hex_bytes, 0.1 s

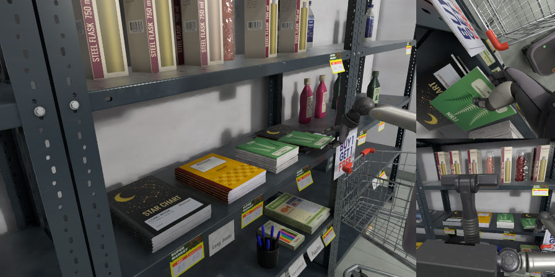R 464 408 1138, -70 33 63, 25 94 -22, 27, tips 13 20 105, 17 60 106, 3 59 105, -10 60 102. Base. Camera 459, -2 32 95, 100 5 0

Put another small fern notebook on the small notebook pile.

8007C87DD8E97FE807AEA7FF81A8008007DA8007FD7E57FD8007E0801800800800
